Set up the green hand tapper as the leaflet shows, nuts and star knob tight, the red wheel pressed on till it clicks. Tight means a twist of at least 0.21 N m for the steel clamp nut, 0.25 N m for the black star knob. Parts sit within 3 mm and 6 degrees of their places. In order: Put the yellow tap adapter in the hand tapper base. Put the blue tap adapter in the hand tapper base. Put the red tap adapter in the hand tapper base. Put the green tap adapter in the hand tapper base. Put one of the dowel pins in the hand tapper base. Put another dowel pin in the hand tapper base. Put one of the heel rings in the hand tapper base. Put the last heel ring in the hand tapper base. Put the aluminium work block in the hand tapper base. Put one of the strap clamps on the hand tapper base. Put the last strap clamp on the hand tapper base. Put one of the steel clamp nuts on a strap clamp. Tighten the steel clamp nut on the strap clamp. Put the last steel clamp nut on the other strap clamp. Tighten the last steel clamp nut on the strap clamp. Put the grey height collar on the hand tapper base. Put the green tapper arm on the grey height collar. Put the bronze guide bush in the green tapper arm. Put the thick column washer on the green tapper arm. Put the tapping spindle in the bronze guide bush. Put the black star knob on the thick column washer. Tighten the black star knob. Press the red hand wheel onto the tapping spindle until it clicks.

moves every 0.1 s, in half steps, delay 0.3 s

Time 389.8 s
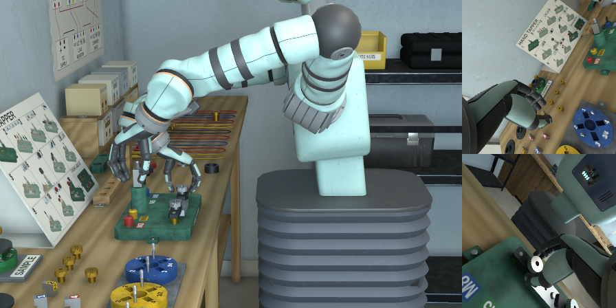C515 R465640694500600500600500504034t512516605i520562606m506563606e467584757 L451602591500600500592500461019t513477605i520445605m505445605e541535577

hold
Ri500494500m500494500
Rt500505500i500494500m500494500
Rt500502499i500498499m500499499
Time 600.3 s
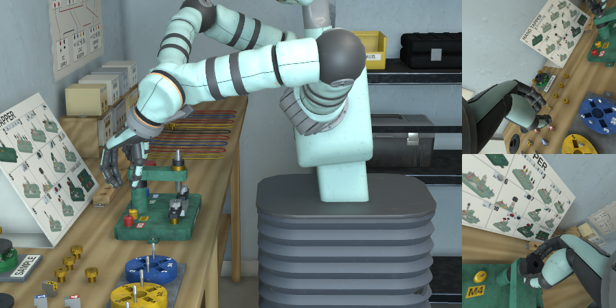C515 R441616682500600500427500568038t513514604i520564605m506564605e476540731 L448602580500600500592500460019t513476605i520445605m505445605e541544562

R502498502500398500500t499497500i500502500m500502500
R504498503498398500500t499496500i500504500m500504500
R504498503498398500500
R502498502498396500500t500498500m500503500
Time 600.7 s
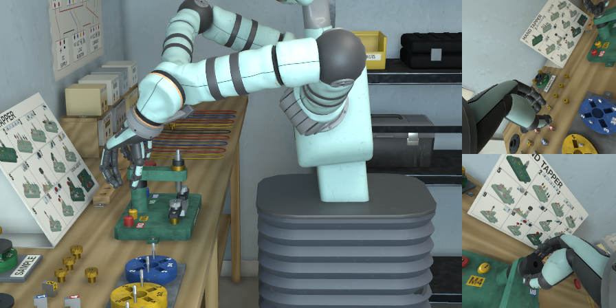C515 R441615682500600501404500526042t513511604i520566605m506566605e472545748 L448602580500600500592500460019t513476605i520445605m505445605e541544562

R502498502498396498500
R502498502498396500500
R502496502498398500500
R502498502498398500500
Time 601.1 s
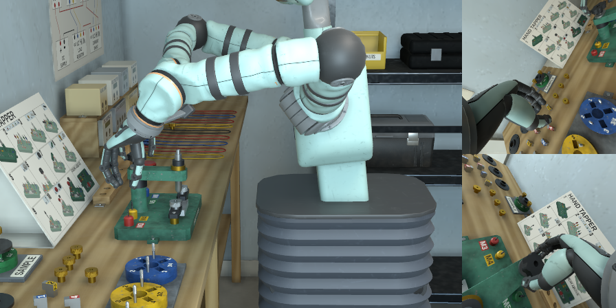C515 R441616682501600502414501450048t513508604i520569605m506569605e471559768 L448602581500600500592500460019t513476605i520445605m505445605e541544562

R500498500498396498500
R500496500498396498500
R502496500498396498500
R504498499498396498500
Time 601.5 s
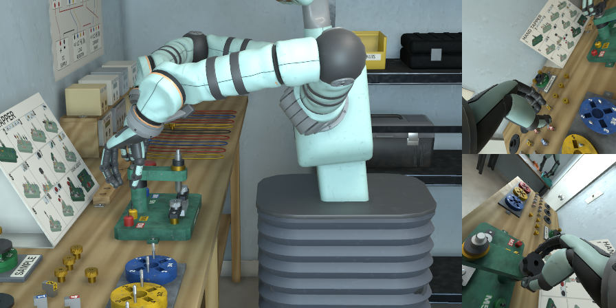C515 R441616682499600502475502403049t513508604i520570605m506570605e471571772 L448602581500600500592500460019t513476605i520445605m505445605e541544562

R504498499499398496500
R504496501500404498500
R504496501500440500500
Re499504473
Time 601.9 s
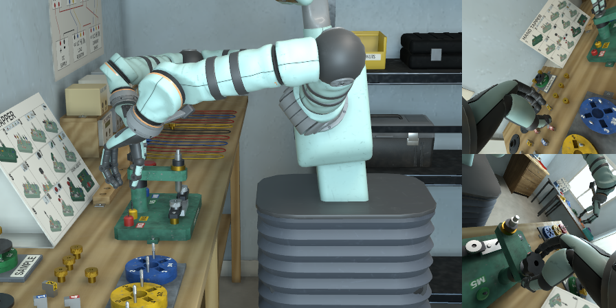C515 R440616682500600501552501415049t513508604i520570605m506570605e467578757 L448602580500600500592500460019t513476605i520445605m505445605e541544562

hold
hold
Rt500504500i500497500m500497500
Rt500506500i500495500m500495500
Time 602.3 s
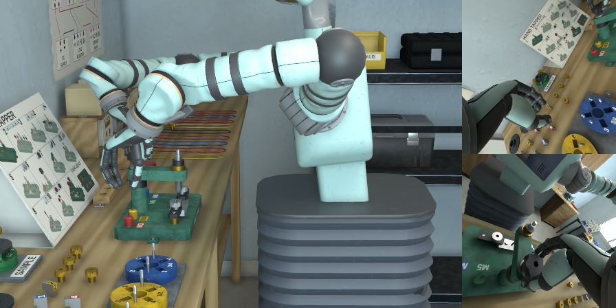C515 R441615682500600500579500439049t513508604i520570605m506570605e467578749 L448602580500600500592500460019t513476605i520445605m505445605e541544562

Ri500495500m500495500
Rt500505500i500495500m500495500
Rt500504500i499500500m499500500
Ri499498500m500498500
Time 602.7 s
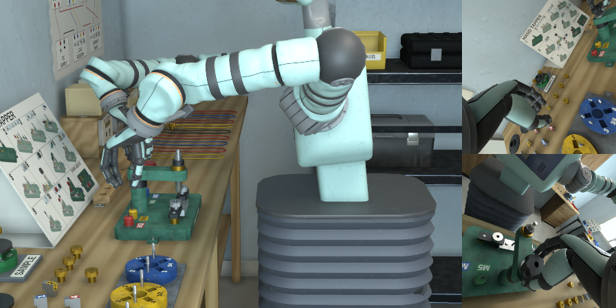C515 R441615682500600500579500439042t513512604i520566605m506567605e467578749 L448602580500600500592500460019t513476605i520445605m505445605e541544562

Rt500508499i499496500m500496499
Rt501512498i500493499m500493498
R502498500500506500500t501511498
R504498503500544500500t501512498i500492499m500492498
R504498503500586500500
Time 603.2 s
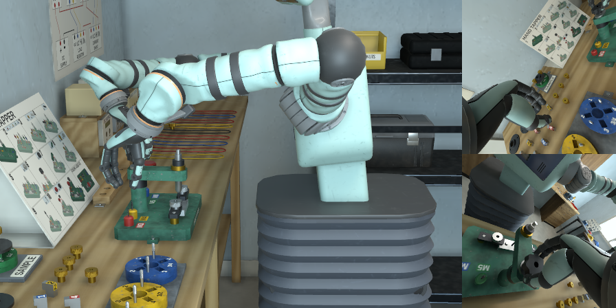C515 R441615682500600501579500439039t513514605i520565606m505566605e467578749 L448602580500600500592500460019t513476605i520445605m505445605e541544562

R503496505500602502500m500494499
R501496504500604502500t502513498
R502498502498604502500
R502498502498606502500
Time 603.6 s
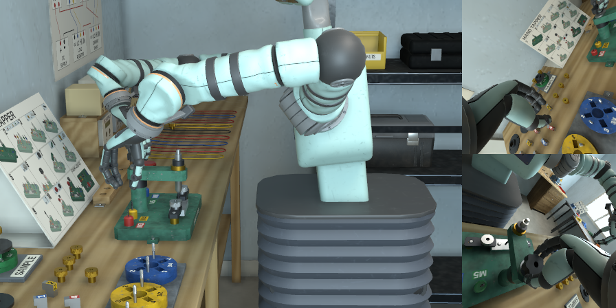C515 R441616682500600502545501411037t512514604i521564605m506564605e469579763 L448602580500600500592500460019t513476605i520445605m505445605e541544562

R504498503498606500500
R504498503498604500500
R504498503500604502500
R504498503500606502500
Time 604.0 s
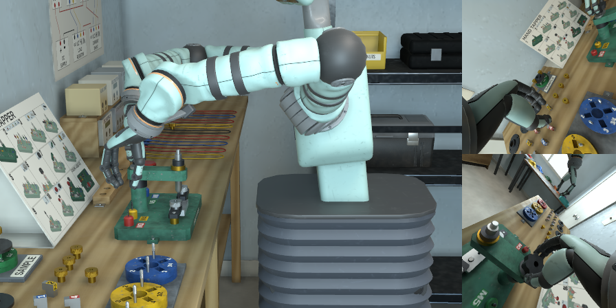C515 R441616682500600502467502406037t513515604i521564606m506565605e471568773 L449602581500600500592500460019t513476605i520445605m505445605e541544562

R502498502500606502500
R502498502502606502500
R502496502502606500500
R502498502502606500500
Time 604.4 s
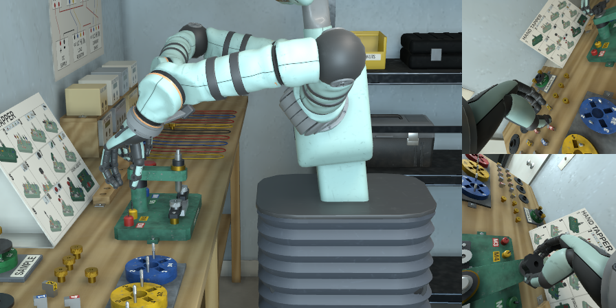C515 R441616682501600500409501459037t512515604i521564606m506565605e471555763 L448602580500600500592500460019t513476605i520445605m505445605e540544562

R502498502504606503500
R501496504504598503500
R502496502502560500500
R502496502502520500500
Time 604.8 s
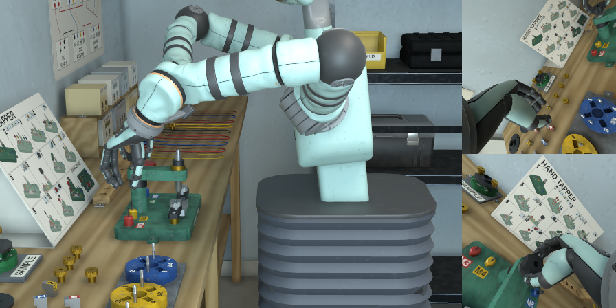C515 R441616682501600499407501538037t513515604i521564606m506564605e474543739 L448602580500600500592500460019t513476605i520445605m505445605e540544562

R503496505
hold
Rt502510499i499495499m500496499
R502496502500494500500t500503500i499498500m500499500
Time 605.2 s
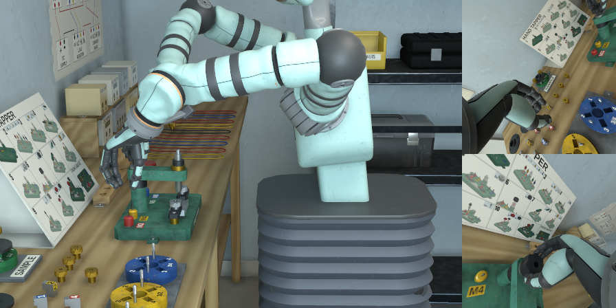C515 R441616682500600500427500569037t512514604i521564606m506564605e476541731 L448602580500600500592500460019t513476605i520445605m505445605e540544562

R501496504500482500500t499500500i500501500m500501500
R503498505500448500500t499499500i500501500m500502500
R504498503500414500500t499499500i500502500m500503500
R502498502498400500500t499498500i500502500m500503500
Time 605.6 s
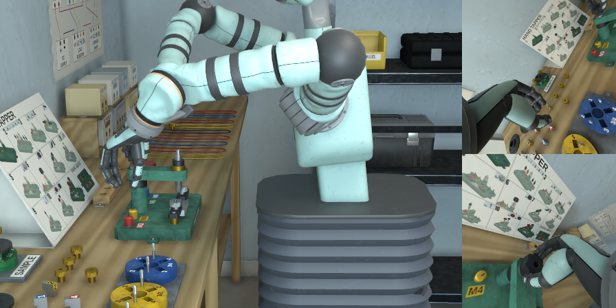C515 R441616682501600501425500566038t513513605i521564606m506564605e475541733 L448602580500600500592500460019t513476605i520445605m505445605e541544562

R502498502498398500500t499495500i500505500m500504500
R502498502498398500500t500496500
R504498503498396500500
R504498503498396500500t500499500i499501500
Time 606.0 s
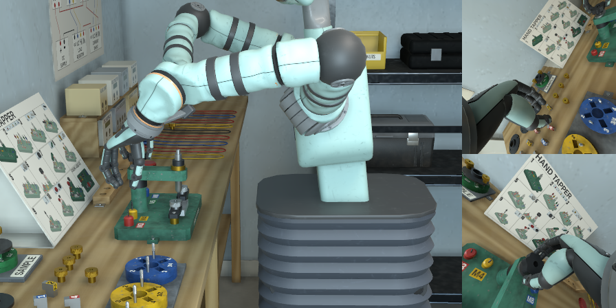C515 R441616682501600501400501507043t513511605i521567606m505567605e471550754 L448602581500600500592500460019t513476605i520445605m505445605e541544562

R502498502498396500500
R500498502498396498500
R500496500498398498500
R500496500498398500500
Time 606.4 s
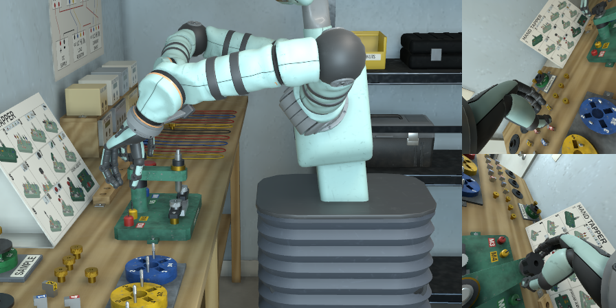C515 R441616682500600502425501434049t513508605i520571606m505570605e472563771 L448602581500600500592500460019t513476605i520445605m505445605e541544562

R502498500498396498500
R502498500498396498500
R504496501498396498500
R504496501498398498500
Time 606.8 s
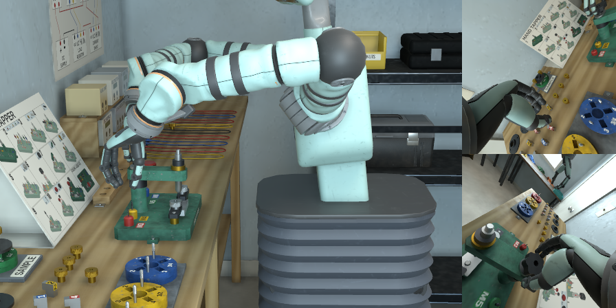C515 R440616682499600502495502400050t512508605i520571606m505570605e470575769 L448602581500600500592500460019t513476605i520445605m505445605e541544562

R504496499500406498500
R504496499500440498500e495502430
hold
hold
